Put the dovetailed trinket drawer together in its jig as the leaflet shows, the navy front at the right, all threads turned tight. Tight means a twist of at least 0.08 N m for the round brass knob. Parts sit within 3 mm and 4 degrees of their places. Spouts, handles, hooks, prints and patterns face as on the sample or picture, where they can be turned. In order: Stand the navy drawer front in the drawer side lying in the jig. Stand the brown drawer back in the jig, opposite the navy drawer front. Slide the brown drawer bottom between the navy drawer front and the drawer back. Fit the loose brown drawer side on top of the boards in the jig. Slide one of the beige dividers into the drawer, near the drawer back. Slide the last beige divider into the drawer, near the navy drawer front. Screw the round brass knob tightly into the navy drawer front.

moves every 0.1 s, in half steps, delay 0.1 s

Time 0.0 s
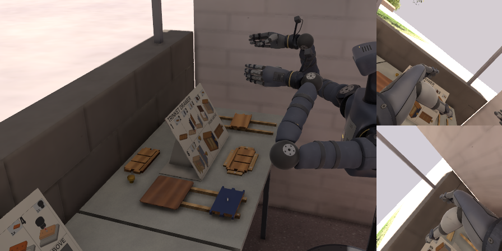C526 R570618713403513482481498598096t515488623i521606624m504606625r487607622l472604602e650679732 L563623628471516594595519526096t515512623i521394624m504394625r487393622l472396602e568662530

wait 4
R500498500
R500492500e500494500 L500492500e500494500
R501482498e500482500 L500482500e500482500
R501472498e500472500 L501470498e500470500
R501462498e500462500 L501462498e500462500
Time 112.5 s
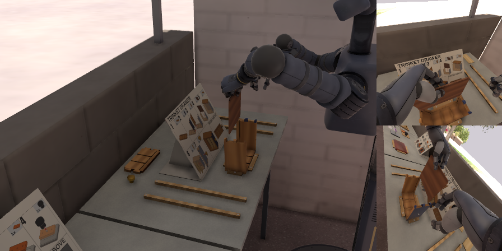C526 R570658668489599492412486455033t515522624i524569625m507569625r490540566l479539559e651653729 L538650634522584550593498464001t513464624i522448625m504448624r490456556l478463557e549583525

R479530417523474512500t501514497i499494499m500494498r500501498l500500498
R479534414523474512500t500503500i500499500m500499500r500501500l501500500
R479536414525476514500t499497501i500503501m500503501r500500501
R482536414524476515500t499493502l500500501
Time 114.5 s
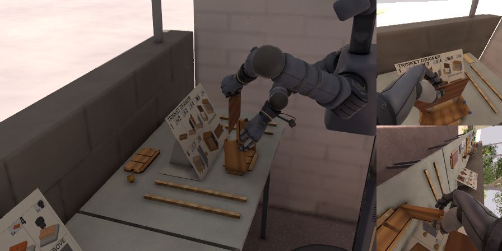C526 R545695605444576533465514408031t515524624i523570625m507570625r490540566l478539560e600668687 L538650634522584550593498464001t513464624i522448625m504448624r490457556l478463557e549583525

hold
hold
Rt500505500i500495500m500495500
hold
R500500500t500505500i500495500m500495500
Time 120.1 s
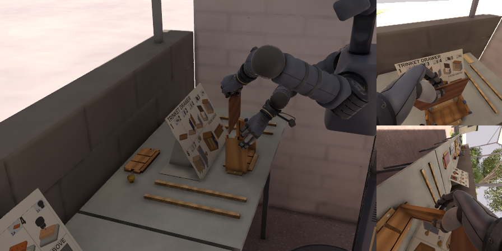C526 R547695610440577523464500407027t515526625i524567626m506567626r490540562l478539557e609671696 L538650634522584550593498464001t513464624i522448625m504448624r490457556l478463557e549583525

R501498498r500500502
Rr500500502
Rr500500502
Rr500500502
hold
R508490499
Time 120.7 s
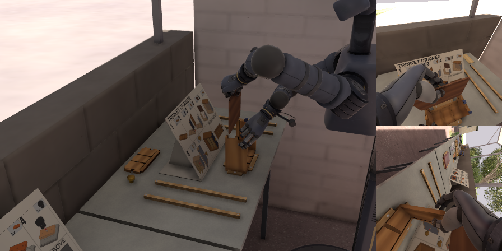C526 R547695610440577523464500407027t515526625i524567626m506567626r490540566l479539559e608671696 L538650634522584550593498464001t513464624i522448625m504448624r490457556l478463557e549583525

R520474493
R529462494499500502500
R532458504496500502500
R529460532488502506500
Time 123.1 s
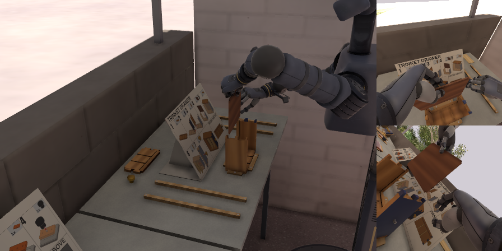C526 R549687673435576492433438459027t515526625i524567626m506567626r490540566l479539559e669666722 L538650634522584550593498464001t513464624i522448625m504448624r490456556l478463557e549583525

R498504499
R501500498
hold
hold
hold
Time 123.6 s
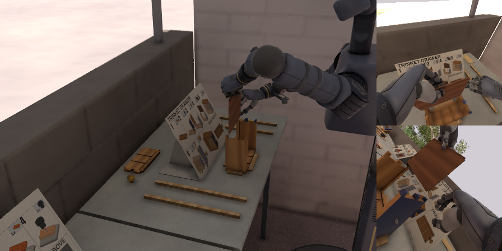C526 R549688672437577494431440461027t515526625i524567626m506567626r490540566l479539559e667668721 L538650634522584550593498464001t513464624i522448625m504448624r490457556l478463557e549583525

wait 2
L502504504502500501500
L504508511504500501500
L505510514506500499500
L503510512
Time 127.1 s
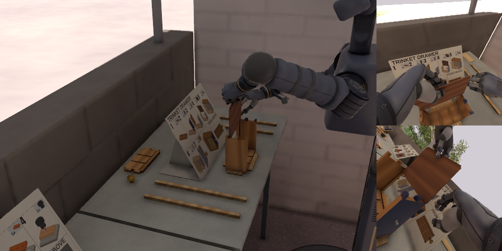C526 R549688672436577494431440460027t515526625i524567626m506567626r490540566l479539559e668668721 L539659637521584550593499463001t513464624i522448624m504448624r490457556l478463557e544588529

L500476500
L500468500
L500468500
L500472500
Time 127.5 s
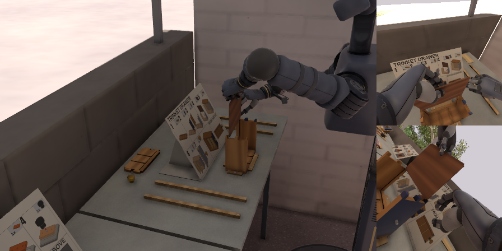C526 R549688673436577494431440460027t515526625i524567626m506567626r490540566l479539559e668668721 L539654637521584550593499463001t513464624i522448624m504448624r490457556l478463557e546585529

L500482500
hold
hold
hold
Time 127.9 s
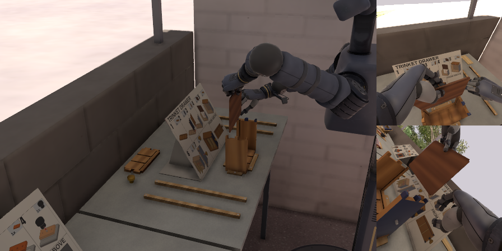C526 R549688673436577494431440460027t515526625i524567626m506567626r490540566l479539559e668668721 L539650637520584550593499463001t513464624i522448624m504448624r490456556l478463557e548582528

hold
hold
hold
R507468488508490493500t500498500i500503500m500503500 L497494490
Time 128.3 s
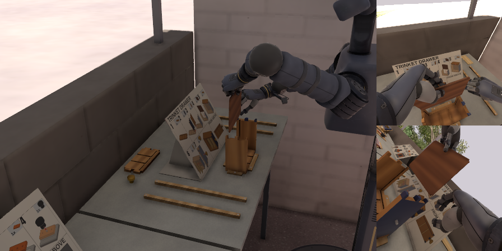C526 R549688673436577494431440460027t515526625i524567626m506567626r490540566l479539559e668668721 L539650637520584550593499463001t513464624i522448624m504448624r490457556l478463557e548582528

R515436476518478486500 L493488480
R519426474520474483500 L492486474
R520430473519474482500 L494488475
R522440474519474482500 L492488477
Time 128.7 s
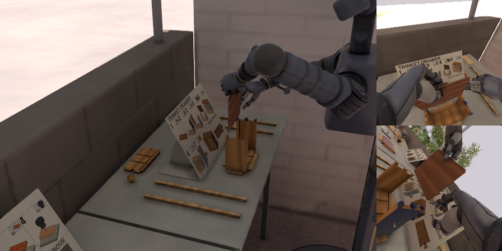C526 R552677669444583494432450446031t515524625i524570626m506570626r490540566l479539559e661654729 L538648634520584550593499464001t513464624i522448624m504448624r490457556l478463557e550582524

R522452474520474483500 L491488478
R522470471519474484500 L491486478
R520488470518474483500 L492488477
R519508472519476482500 L491488476
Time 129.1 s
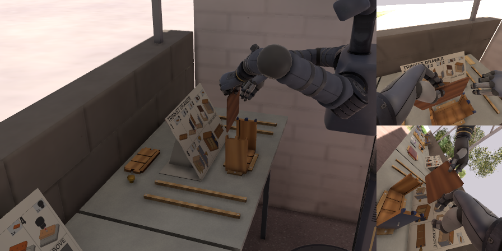C526 R558667662458591498441471425031t515524625i524570626m506570626r490540566l479539559e650644732 L536645628520584550593499464001t513464624i522448624m504448624r490457556l478463557e553581517

R518526473520476483500 L491486478
R519540472520474483500 L491488478
R519550474518474483500 L491488478
R516556475518476483500 L492488477
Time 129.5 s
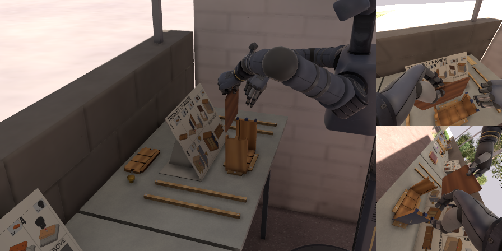C526 R562673657468595505453489413031t515524625i524570626m506570626r490540566l479539559e643645730 L534643624520584550593499463001t513464624i522448624m504448624r490457556l478463557e555581513

R514558478518480486500 L492486477
R505552486512488491500 L492486477
R497542498 L491488478
R495534504 L491488478
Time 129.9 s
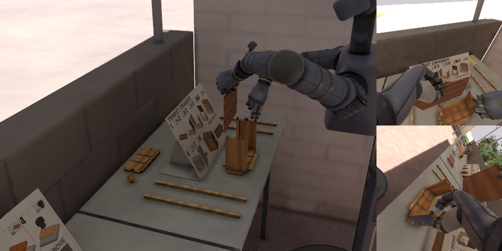C526 R564685653477597512466503406031t515524625i524570626m506570626r490540566l479539559e635649727 L532640619520584550593499463001t513464624i522448624m504448624r490457556l478463557e558582508

R494532505 L493488480
R493530502 L494490485
R493528502 L496494492
R496518502 L498498496
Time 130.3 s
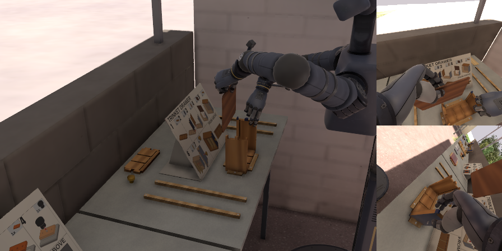C526 R563692653477597512466504406031t515524625i524570626m506570626r490540566l479539559e636652726 L530638614520584550593499463001t513464624i522448624m504448624r490457556l478463557e560583503

hold
hold
hold
hold
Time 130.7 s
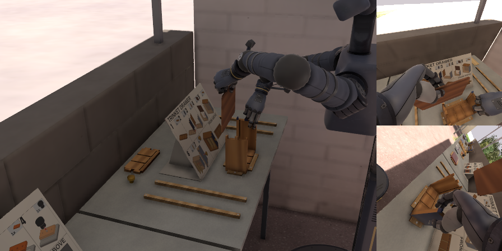C526 R562695654477597512466503406031t515524625i524570626m506570626r490540566l479539559e636653726 L530638614520584550593499464001t513464624i522448624m504448624r490457556l478463557e560583503

Rt500505500i500495500m500495500
Rt500506500i500494500m500494500
Rt500506500i500494500m500494500
Rt500505500i500494500m500494500
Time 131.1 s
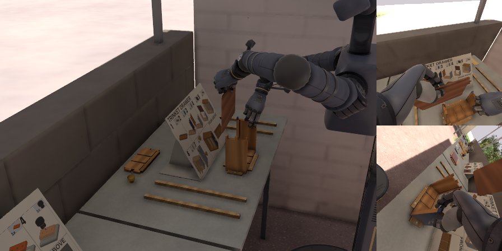C526 R562695654477597512466503406024t515527625i524567626m506567626r490540566l479539559e636653726 L530638614520584550593499464001t513464624i522448624m504448624r490457556l478463557e560583503

Rt500504500i500494500m500494500
Rt500505500i500494500m500494500
Rt500505500i500493500m500494500
Rt500505500
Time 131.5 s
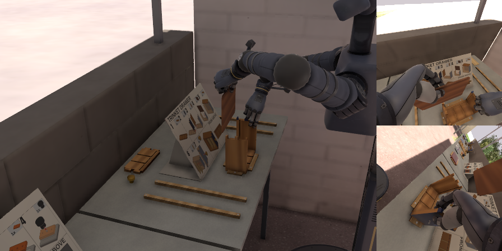C526 R562695654477597512466503406012t515533625i524560626m506560626r490540566l479539559e636653726 L530638614520584550593499464001t513464624i522448624m504448624r490457556l478463557e560583503

Rt500503499i499497499m500497499
Rt501511496i498495497m500495497r500500498l500501499
Rt502517493i498492496m500493495r500500497l500500497
Rt502518493i498491496m499492495l501500497
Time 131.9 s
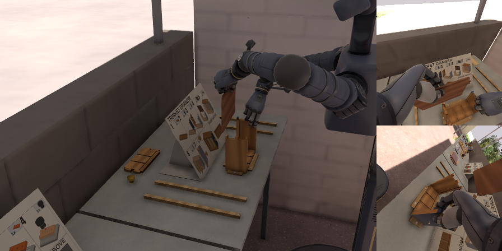C526 R562695654477597512466503406009t515534625i524557626m506558626r490540566l479539559e636653726 L530638614520584550593499464001t513464624i522448624m504448624r490457556l478463557e560583503

Rt502518494m499491496r500500497l501500497
Ri498491497r500500497
Rt502517494l500500498
Rm500492496r500500497l500500498
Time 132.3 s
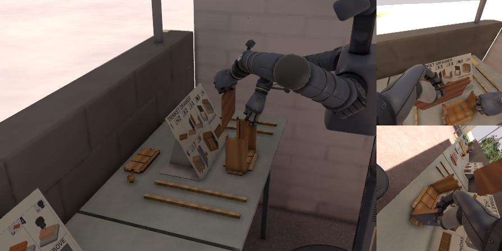C526 R562695654477597512466503406007t515535624i524557625m506557625r490540562l479539556e636653726 L530638614520584550593499463001t513464624i522448624m504448624r490457556l478463557e560583503

hold
Rr500501497l500501498
hold
hold
Rr500501498l500501499
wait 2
R500500503499498502500r500502499l500501499
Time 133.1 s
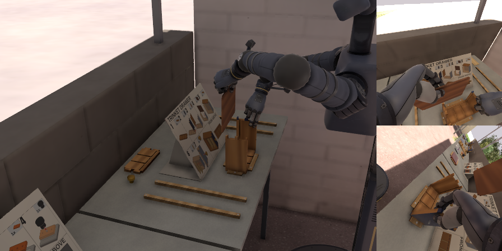C526 R562695654477597512466503406007t515535624i524557626m507557625r490541557l478541552e636653726 L530638614520584550593499464001t513464624i522448624m504448624r490456556l478463557e560583503

R502498504497498500500
R504498505497500500500
R501500506496502502500
hold
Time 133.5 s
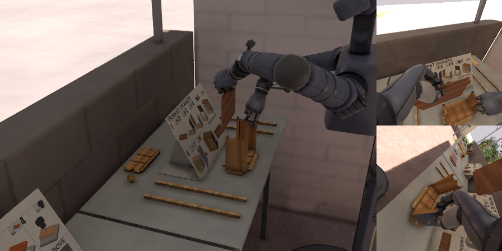C526 R563695654477597510466502406007t515535624i524557626m507557625r490543556l478542551e638652726 L530638614520584550593499464001t513464624i522448624m504448624r490457556l478463557e560583503

R502498501500500500500
hold
hold
hold
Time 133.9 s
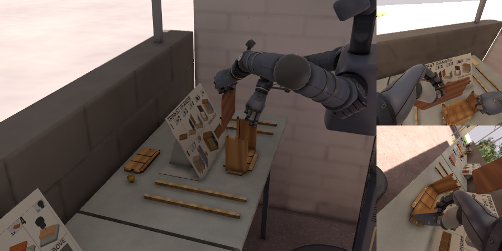C526 R563695655476597509466501406007t515535624i524557626m507557625r490543556l478542551e638652727 L530638614520584550593499464001t513464624i522448624m504448624r490457556l478463557e560583503

hold
hold
R501498498
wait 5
Rt501509497i499495498m499496498
Rt500499500i500499500m500499500
Rt500499500i500502500m500502500
Rt500498500i500503500m500503500
Rt500497500i500504500m500504500
Rt500493500i500508500m500508500r500499502l500499501
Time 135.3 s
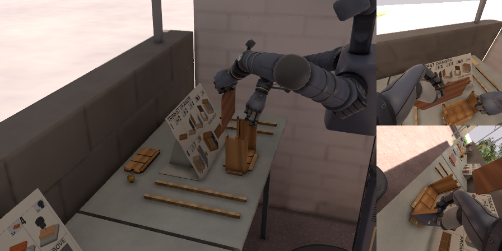C526 R563695655476597509466501406011t515533624i524559626m507559625r490543556l478542551e638652727 L530638614520584550593499464001t513464624i522448624m504448624r490457556l478463557e560583503

Ri500507500r500497503l501497503
Rt500496500r500498506l500499504
Rr500499504l500499503
Rr500500503l500501504
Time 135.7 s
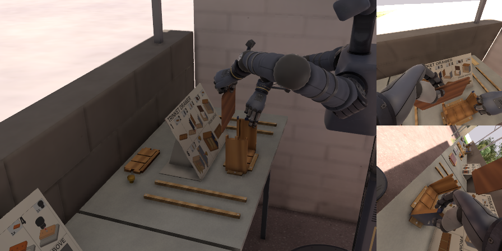C526 R563695655476597509466501406026t515527624i524567626m507567626r490540560l478540554e638652727 L530638614520584550593499464001t513464624i522448624m504448624r490457556l478463557e560583503

Rr500500502l501499504
R502498501l501499504
Rr500500502
Rr500500502
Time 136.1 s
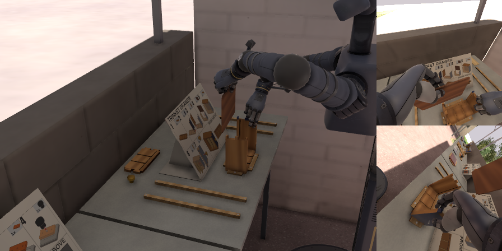C526 R563694655476597509466501406026t515526624i524567626m507567626r490541563l479539558e638652727 L530638614520584550593499464001t513464624i522448624m504448624r490457556l478463557e560583503

hold
Rr500500502
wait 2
R505478496
R511456496
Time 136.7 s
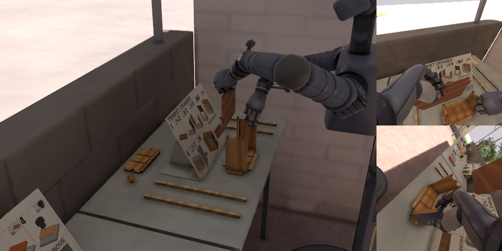C526 R563694655476597509466501406026t515526624i524567626m507567626r491540566l479539559e639652727 L530638614520584550593499464001t513464624i522448624m504448624r490457556l478463557e560583503

R511448498497504500500
R505454504494508501500
R493468512489516504500
R482484521482526507500
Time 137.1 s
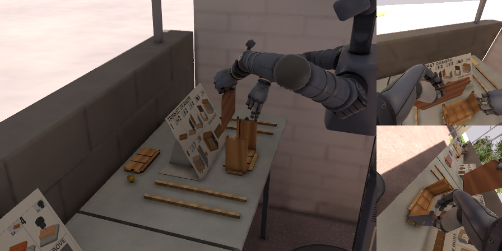C526 R564683655475597507459496409026t515526624i524567626m507567626r491540566l479539559e640648729 L530638614520584550593499463001t513464624i522448624m504448624r490457556l478463557e560583503

R476492525481530506500
R476492525481528506500
R476492525481528508500
R476492525481530508500
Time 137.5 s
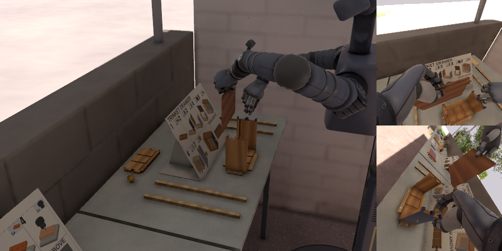C526 R559681660472596499443482420026t515526624i524567626m507567626r491540566l479539559e645649730 L530638614520584550593499463001t513464624i522448624m504448624r490457556l478463557e560583503

R478492523481530506500
R478494523481528506500
R478496526482528507500
R478500526482530507500
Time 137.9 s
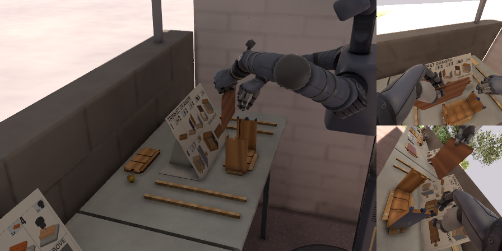C526 R553680666465593491427467441026t515526624i524567626m507567626r491540566l479539559e652651730 L530638614520584550593499464001t513464624i522448624m504448624r490457556l478463557e560583503

R478514523480530507500
R478534523480530507500
R476552522482530507500
R479560522482528507500
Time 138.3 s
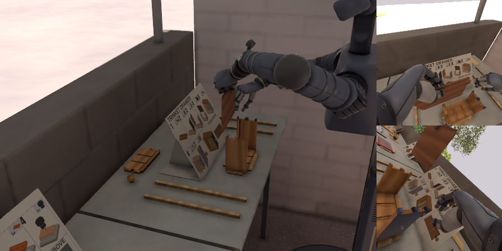C526 R548684670459590487418457462026t515526624i524567626m507567626r491540566l479539559e656655728 L530638614520584550593499463001t513464624i522448624m504448624r490457556l478463557e560583503

R486546515488518506500
R494526508495510504500
R498512503
R500504500500502500500
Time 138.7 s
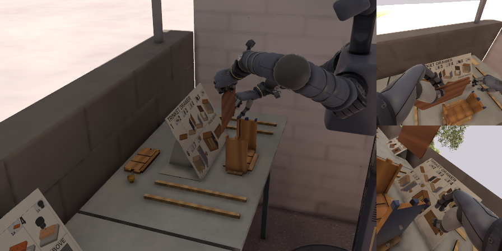C526 R545693673454588485416452476026t515526624i524567626m507567626r491540566l479539559e659664724 L530638614520584550593499464001t513464624i522448624m504448624r490457556l478463557e560583503

R500500500
hold
hold
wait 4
L506506509e492504507
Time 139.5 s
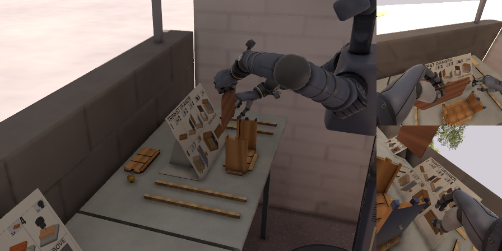C526 R545693673454588485416452476026t515526624i524567626m507567626r491540566l479539559e659665723 L530638614520584550593499463001t513464624i522448624m504448624r490457556l478463557e560583503

L508512519
L509514524501500498500
L509514524
L510514523
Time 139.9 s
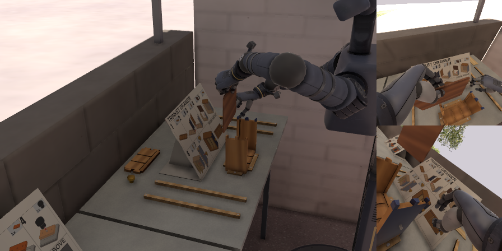C526 R545693673454588485416452476026t515526624i524567626m507567626r491540566l479539559e659665723 L532640618521584551593499463001t513464624i522448624m504448624r490457556l478463557e558583506

L510512520
L510514520
L509514522
L509512524
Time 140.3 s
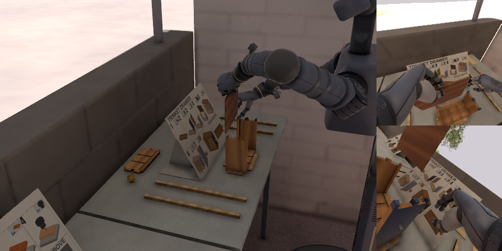C526 R545693673454588485416452476026t515526624i524567626m507567626r491540566l479539559e659665723 L534644623521584551593499463001t513464624i522448624m504448624r490456556l478463557e556582511

L509512524
L509514522
L510514520
L509514522
